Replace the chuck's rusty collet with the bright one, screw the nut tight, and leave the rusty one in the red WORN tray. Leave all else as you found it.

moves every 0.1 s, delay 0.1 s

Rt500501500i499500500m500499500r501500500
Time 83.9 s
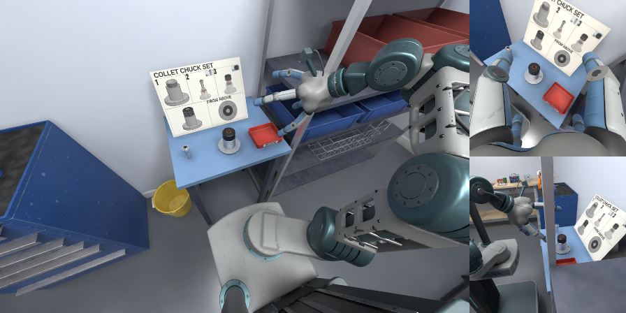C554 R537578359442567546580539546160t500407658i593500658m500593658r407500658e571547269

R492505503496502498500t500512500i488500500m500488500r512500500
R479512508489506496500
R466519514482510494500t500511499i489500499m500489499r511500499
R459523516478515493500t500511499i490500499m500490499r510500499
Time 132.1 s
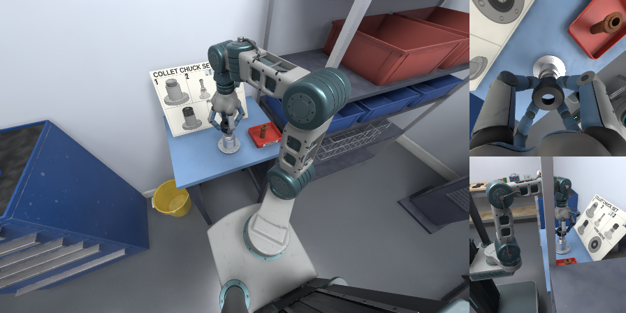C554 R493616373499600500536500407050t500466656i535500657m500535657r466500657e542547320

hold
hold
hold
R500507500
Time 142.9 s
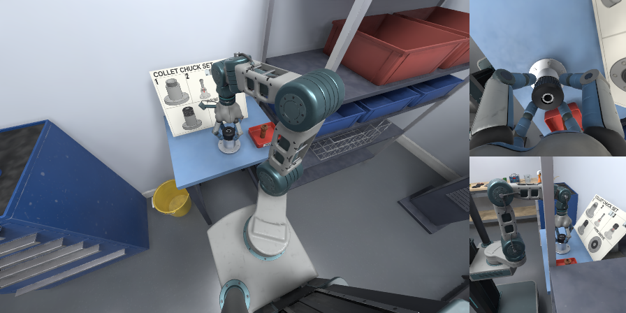C554 R494626373500600500565499576065t500458657i542500657m500542657r458500657e538547317

R500500500499440500500
R500500500500440500500
R500499500500440500500
R500499500500440500500
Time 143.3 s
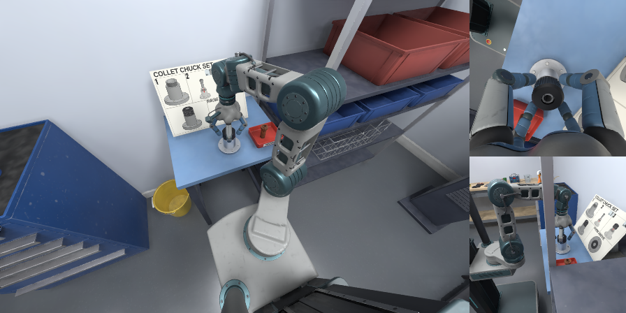C554 R494626373500600500480500598066t500458657i542500657m500542657r458500657e539547319

R500500500500440500500
R500500500500440500500
R500500500500440500500
R500500500500440500500
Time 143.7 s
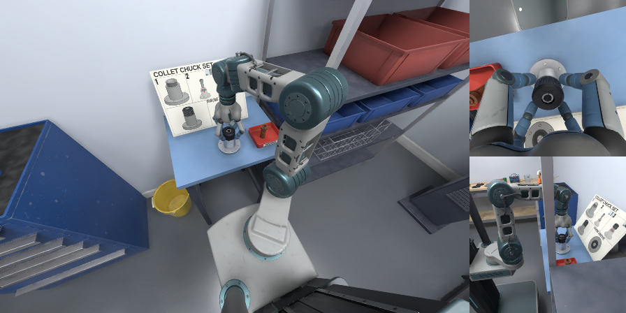C554 R494626373500600500411500546066t500458657i542500657m500542657r458500657e540547319

R500500500500440500500
R500500500500440500500
R500500500500440500500
R500500499501440500500
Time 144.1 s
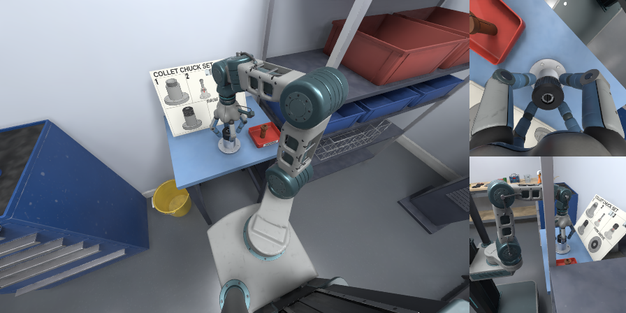C554 R494626373500600500409500459066t500458657i542500657m500542657r458500657e541547320

R500500500501440500500
R500500500500440500500
R500500500500440500500t500504500i496500500m500495500r505500500
R500500500500440500500
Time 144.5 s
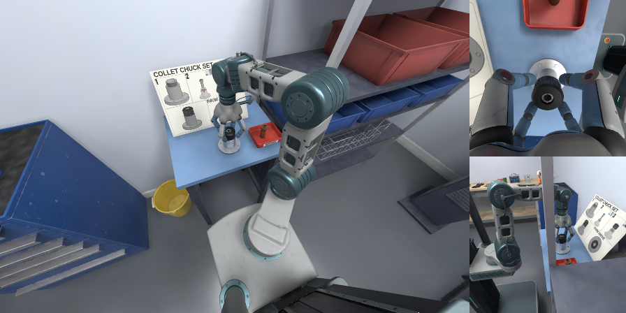C554 R494626373500600500475500403066t500458657i542500657m500542657r458500657e541547320

R500500500501444500500i496500500m500495500r505500500
R500500500500465500500t500504500i496500500m500495500r505500500
R500500500500487500500i496500500m500495500r505500500
Rt500500501i499500500m500499500r502500500
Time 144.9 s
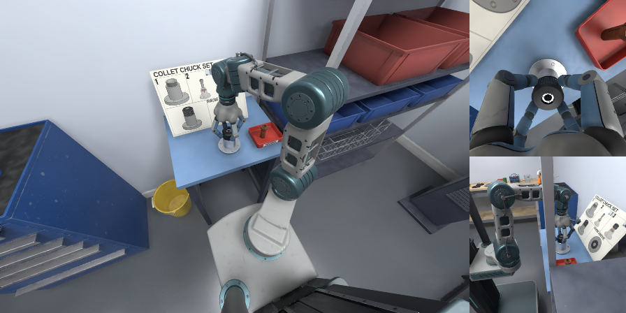C554 R494626373500600500548500412056t500462657i538500657m500537657r463500658e542548321

Rt500511496i482500494m500482493r519500493
R500500500500505500500t500523490i465500483m500465482r536500482
R500500500500525500500t500530485i455500474m500455473r546500472
R500499500500547500500e502501501
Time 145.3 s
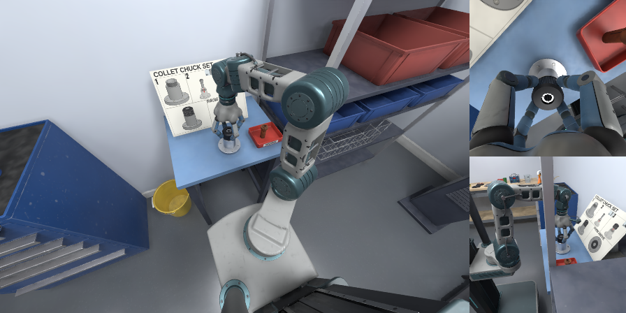C554 R494626373500600500547500412052t500464656i536500657m500535657r465500657e542548321

R500499500500558500500
R501499500500561500500t500527487
R500499500500561500500r544500473
R500499500500560500500
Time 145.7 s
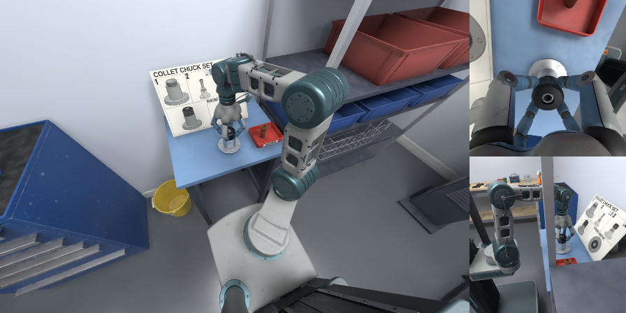C554 R494626373500600500471500404051t500465656i535500657m500535657r465500657e542548321

R501499500500560500500
R500499500500560500500
R500499500500560500500
R500499500500560499500
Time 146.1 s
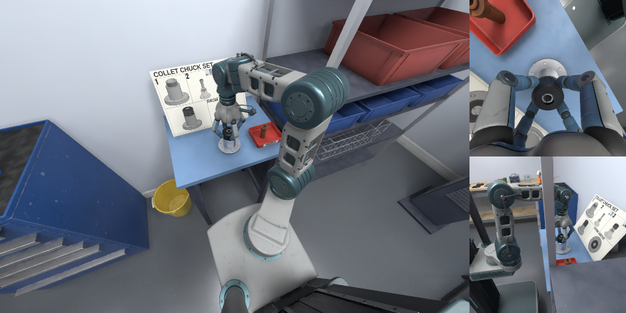C554 R494627373499600500407499463051t500465656i535500657m500535657r465500657e541547320

R500499500500561499500
R501499500500561500500e501500500
R501499500500560500500
R500499500500560500500
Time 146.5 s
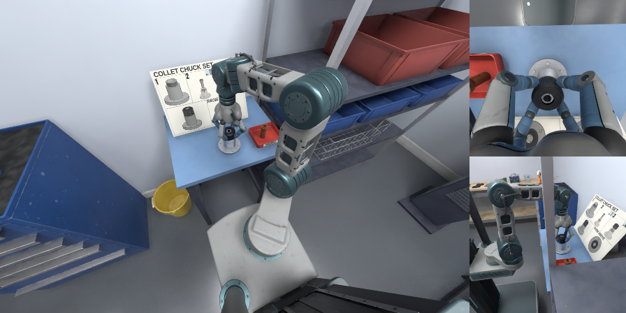C554 R494627373500600500413500550051t500465656i535500657m500535657r465500657e541547320

R500499500500560500500
R500499500500560500500
R500499500500560500500
R500499500500560500500
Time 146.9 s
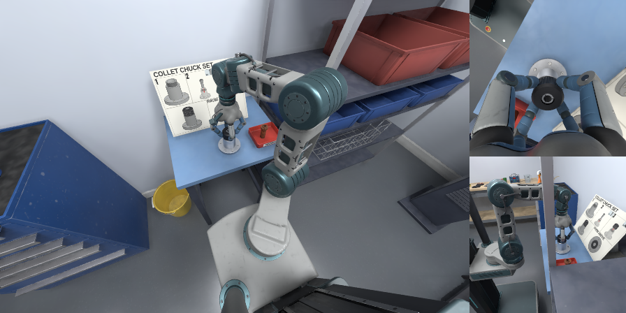C554 R494627373500600500485500599051t500465656i535500657m500535657r465500657e539547319

R500499500500560500500
R500499500500560500500e498500499
R500499500500560500500
R500499500500560501500
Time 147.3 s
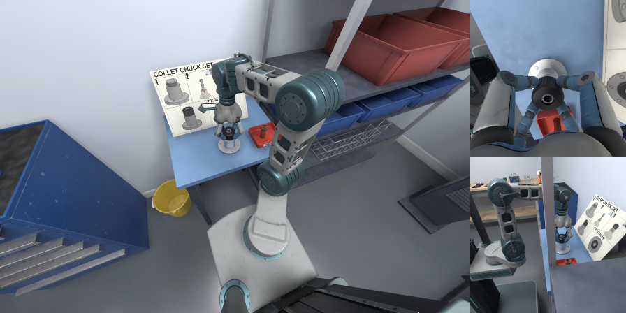C554 R494627373500600500568499574051t500465656i535500657m500535657r465500657e538547318

R500499500500561501500
R500499500500560500500t500521491i466500483m500465483r535500482
R500499500500560500500t500507498i488500496m500487496r513500496
R500499500500556500500t500499500i501500500m500501500r499500500e496500497
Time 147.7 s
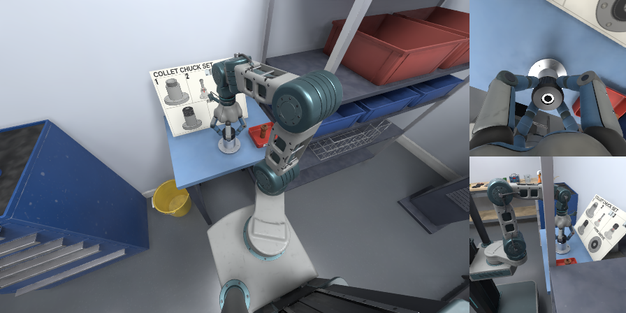C554 R494627373500600500600500493051t500465656i535500657m500535657r465500657e536547316

R500499500500536500500t500497500i503500500m500503500r497500500
R500499500500509500500t500496500i504500500m500504500r496500500
R500500500500477500500
R501500500500452500500t500499500
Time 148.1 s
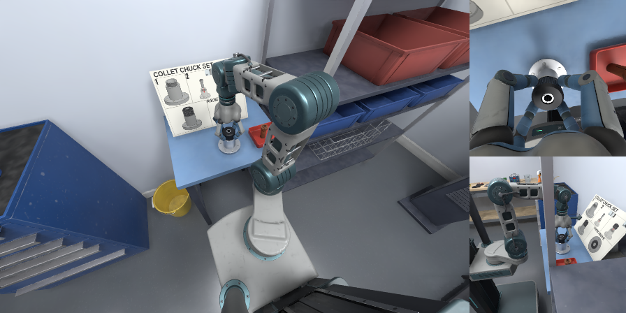C554 R494626373500600500583500444058t500461656i539500657m500538657r462500657e534547315

R500500500500441500500t500499500i502500500m500502500r497500500
R500500500500440500500t500499501m500502500
R500500500500440500500t500498501i502500500m500502500
R500500500500440500500
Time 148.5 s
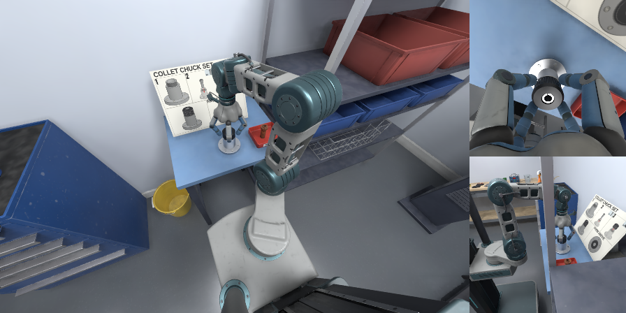C554 R494626373500600500598500519062t500459657i541500657m500541657r459500658e536547317

R500500500500440500500m500501500
R500500500500439500500
R500500500500439500500
R500500500500440500500
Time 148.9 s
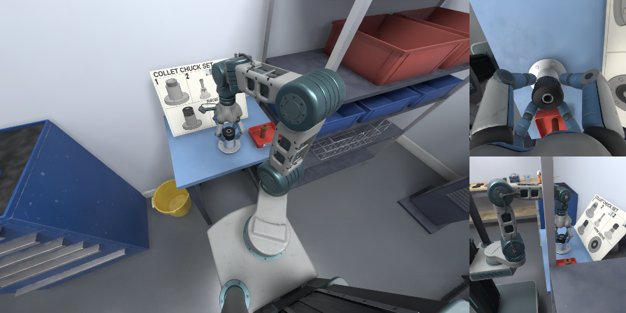C554 R494626373500600500546500589065t500458657i542500657m500542657r458500658e538547318

R500500500499440500500
R500500500500440500500
R500500500500440500500e506501504
R500500499500440500500
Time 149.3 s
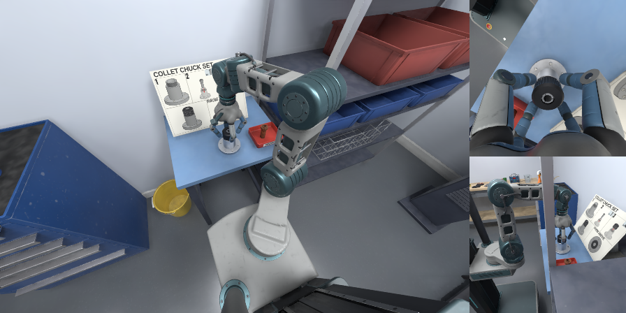C554 R494627373500600500459500591065t500458657i542500657m500542657r458500658e539547319

R501500500500440500500
R500500500500440500500
R499500500500440500500
R500500500500440500500
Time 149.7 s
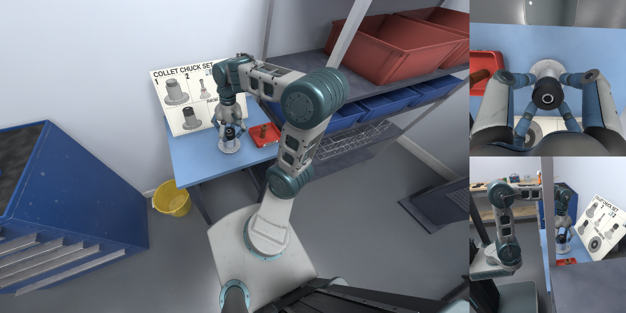C554 R494627373500600500403500524065t500458657i542500657m500542657r458500658e541547320

R500500500501440500500
R500499500501440500500
R500499500500440500500
R500500500500440500500
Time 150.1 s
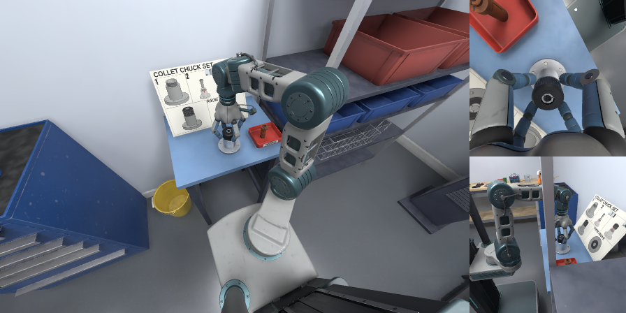C554 R494626373500600500421500439065t500458657i542500657m500542657r458500658e541547320

R500500500501440500500
R500500500501440500500t500505500i496500500m500495500r505500500
R500500500500440500500
R500500500500444500500t500505500i496500500m500495500r505500500
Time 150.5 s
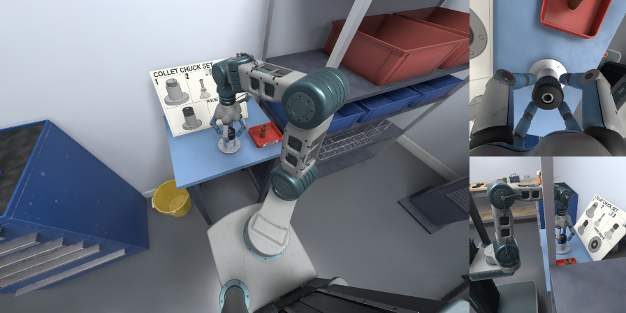C554 R494626373500600500498500400063t500459657i542500657m500541657r459500658e542548321

R500500500500465500500t500505500i496500500m500495500r505500500
Rt500502500i496500500m500495500r505500500
Rt500499500i496500500m500501500r500500499
R500500500500500500500t500507498i491500498m500490497r510500497
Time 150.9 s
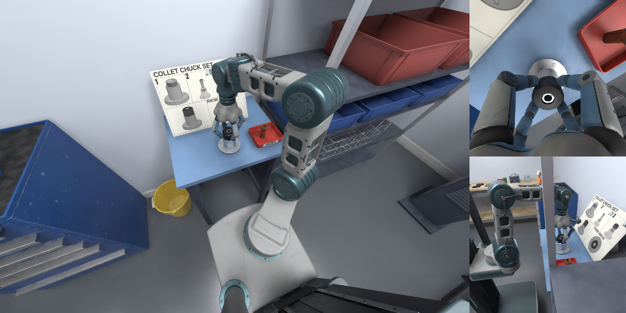C554 R494626373500600500549500413054t500464658i537500657m500537658r463500658e542548321

Rt500520492i474500489m500472488r529500488
Rt500530485i459500477m500457476r543500476
R500500499501504500500t500531484i456500474m500454473r546500473
R501499499501525500500
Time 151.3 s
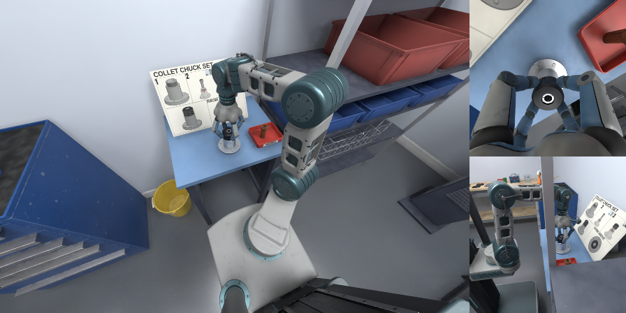C554 R494627373500600500549500413050t500466656i535500657m500535657r465500657e542548321

R501499499500547500500m500455473
R501499500500558500500t500530485
R501499499500561500500
R500499499500561500500e501500501
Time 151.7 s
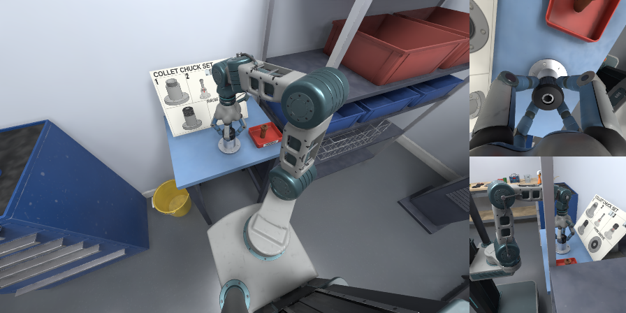C554 R494627373500600500483500401050t500466656i535500657m500535657r465500657e542548320

R500499499500561500500
R500499499500560500500
R500499499500560499500
R500499499500560499500
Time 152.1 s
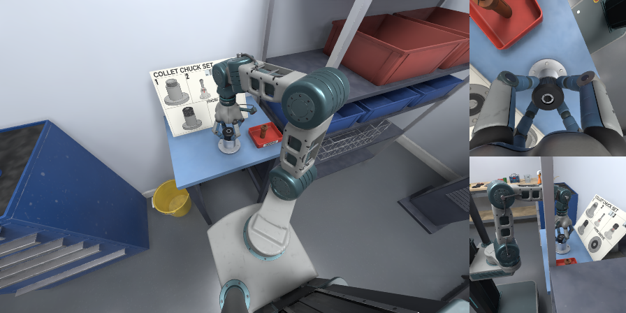C554 R494627373500600500412500453050t500466656i535500657m500535657r465500657e542548320

R500499499500560500500
R500499499500560500500
R500499499499560500500
R500499500499560500500
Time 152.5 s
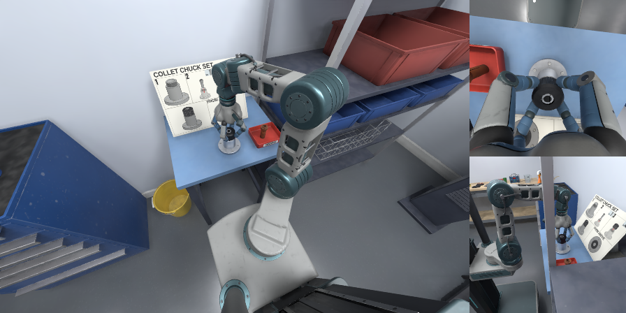C554 R494627373500600500408500539050t500466656i535500657m500535657r465500657e541547319

R500499500500560500500e499500500
R500499500500560500500
R500499500499560500500
R500499500499561500500
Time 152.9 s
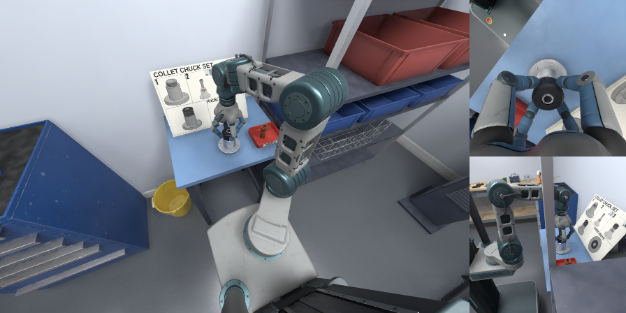C554 R494627373500600500473500596050t500466656i535500657m500535657r465500657e540547319

R500499500500560500500
R500499500500560500500
R500499500500560500500
R500499500500560501500e499500499
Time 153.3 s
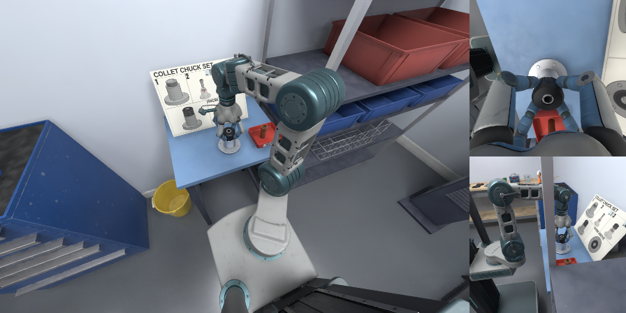C554 R494627373500600500559500581050t500466656i535500657m500535657r465500657e538547318

R500499500500560501500
R500499500500560500500
R500499500500560500500t500523490i466500483m499464482r535500482
R501499500500560501500t500508498i488500496m500487496r513500496
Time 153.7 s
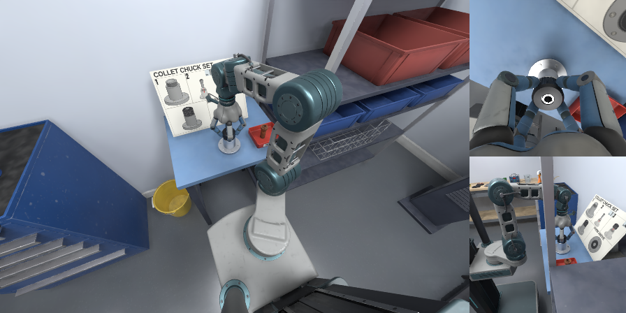C554 R494627373501600500600499505050t500466656i535500657m500535657r465500657e537547317

R501499500500556501500t500499500i501500500m500501500r499500500
R500500500500536500500t500497500i503500500m500503500r497500500
R500500500500509499500t500496500i505500500m500505500r496500500
R500500500500477500500t500494500i505500500m500505500r494500500e506500503
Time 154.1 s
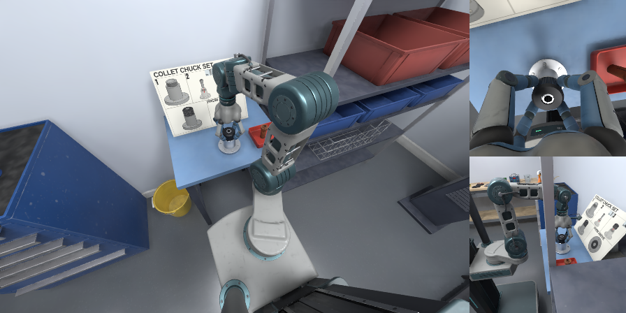C554 R494627373500600500583500444056t500463657i538500657m500538657r462500657e534547315

R500500500500452500500
R501500500500442500500t500498500r497500500
R500500499500440500500
R500500500500440501500
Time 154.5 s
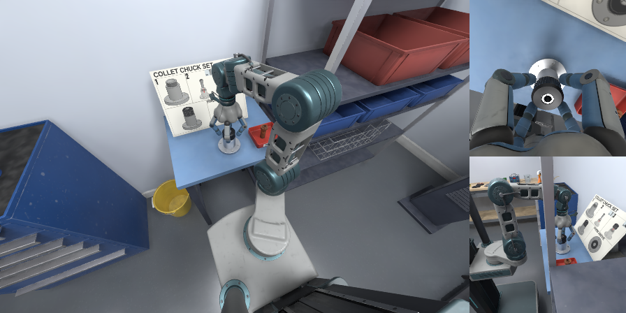C554 R494627373500600500600500508066t500458657i542500657m500542657r457500658e536547317

R500500500500440501500
R500500500500440500500
R500500500500440500500
R500500500500440500500
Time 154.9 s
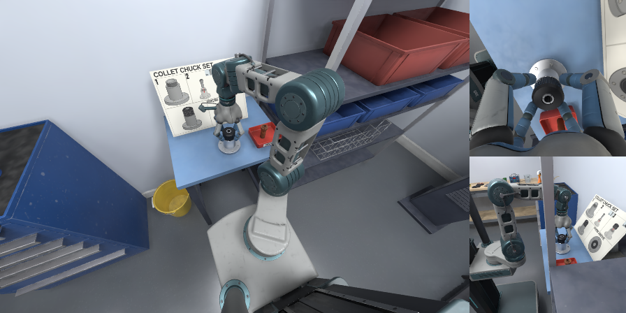C554 R494627373500600500555500583065t500458657i542500657m500542657r457500658e538547318

R500500500500440500500
R500500500500441500500
R500500500500441500500t500504500i496500500m500495500r505500500
R500500500500440500500
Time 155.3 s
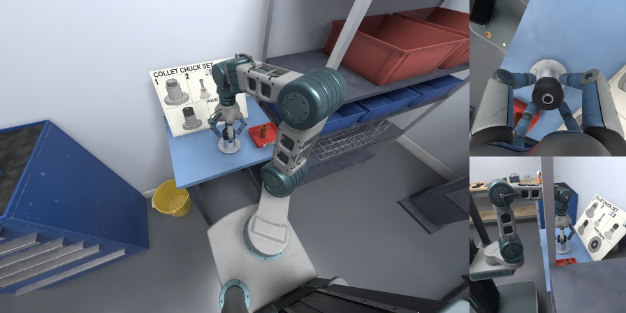C554 R494627373500600500470500595065t500458657i542500657m500542658r457500658e539547319

R500500500500444500500t500504500i496500500m500495500r505500500
R500500500500465500500t500504500i496500500m500495500r505500500
Rt500504500i496500500m500495500r505500500
Rt500504500i496500500m500500499r502500500
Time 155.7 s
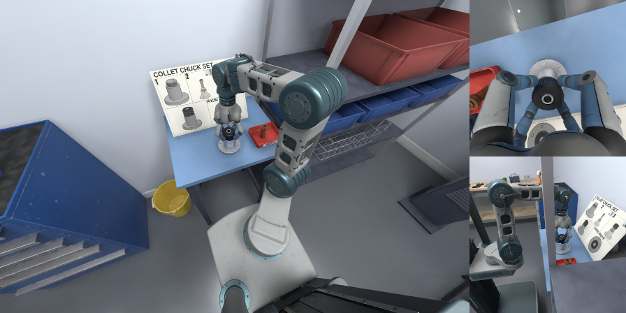C554 R494627373500600500418500558055t500463657i537500657m500537658r463500658e540547319

R500500500500500500500t500505499i492500498m500491497r510500497
Rt500516493i474500489m500472488r528500488
Rt500527487i460500478m500457477r543500476
R500500500500504500500t500530485i456500474m500454473r546500472
R500499500500524500500e502501501
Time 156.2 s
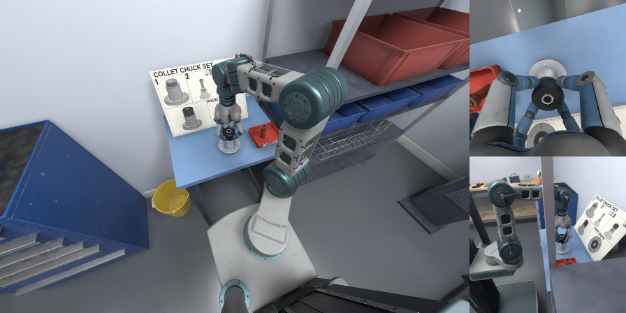C554 R494627373500600500419500558050t500466656i535500657m500535657r465500657e540547320

R500499500500546500500t500528486
R500499500500557500500
R500499500500559500500
R500499500500559500500
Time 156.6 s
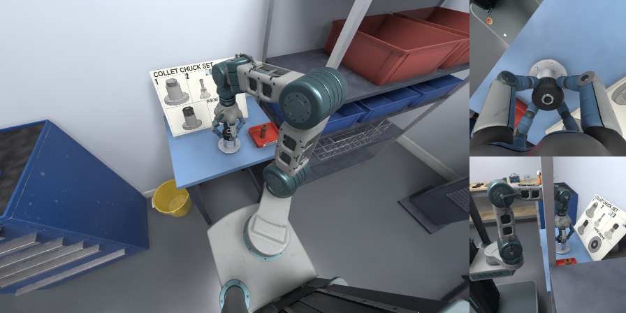C554 R494627373500600500473500596050t500466656i534500657m500535657r465500657e540547319

R500499500500559500500
R500499500500558500500
R500499500500558500500e498499500
R500499500499559500500
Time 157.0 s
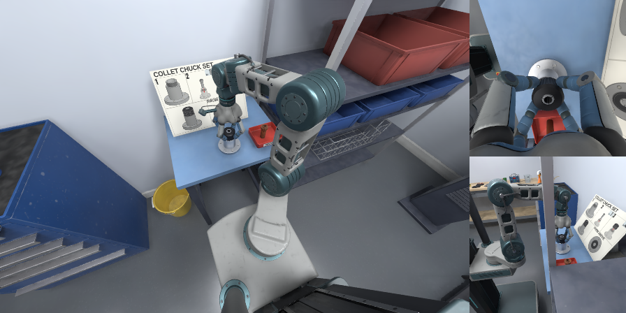C554 R494627373500600500556499583050t500466656i534500657m500535657r465500657e538547318

R500499500500559501500
R500499500500559500500
R500499500500555500500
R500500500500536500500
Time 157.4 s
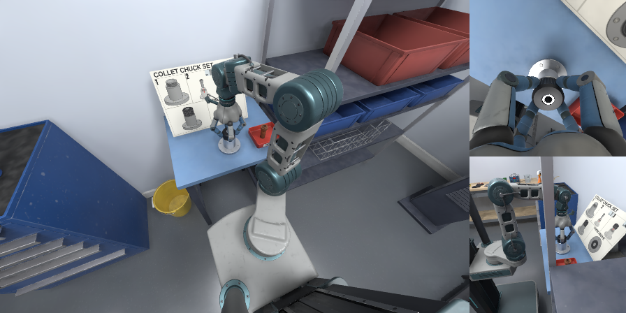C554 R494627373500600500599500513051t500466656i535500657m500536657r465500657e537547317

R501500500500515500500
hold
hold
hold
R501499500t500521491i465501482m500463481r535501482
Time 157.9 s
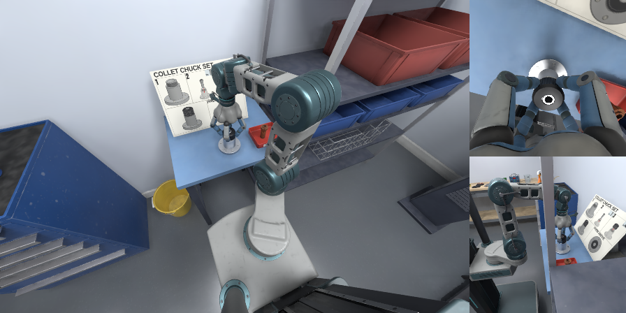C554 R494627373500600500600500494050t500467656i535500657m500536657r466500657e536547317

R501498500t500507498i487500496m500487496r513500496
R501494500t500499500i501500500m500501500r499500500
R501488500501504501500t500497500i503500500m500503500r497500500
R500476500504502503500t500496500i504500500m500505500r495500500
R501468498508499505500t500483500i518500499m500518499r482500499
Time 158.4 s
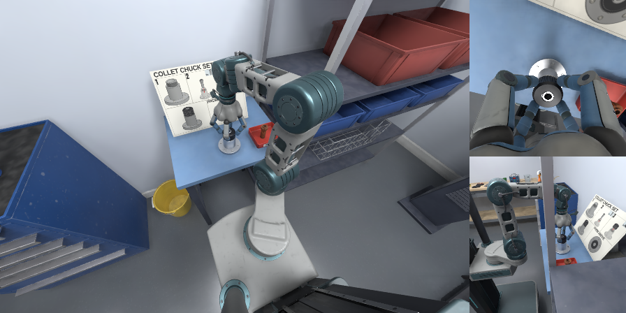C554 R494624373499600501600501491056t500463656i537500657m500538658r462500658e536547316

R502467496513497507500t500478501i522500500m500521500r477500500
R504469494516496509500i517500500r483500500e534508466
R505472492518495511500m500508500
R507475491518494511500
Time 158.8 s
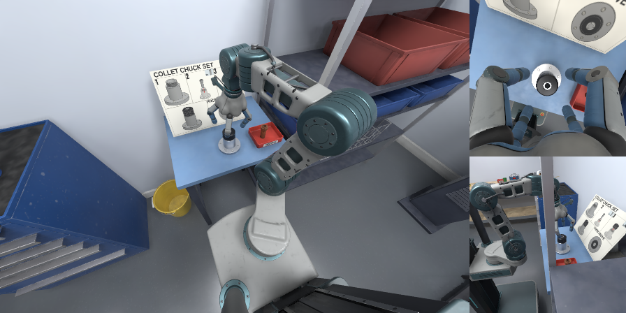C554 R495610372486597521599514498097t500442657i557500657m500558658r442500658e547548304

R508477488518495510500
R509478485518495510500
R511479484515496509500
R512482485512497507500
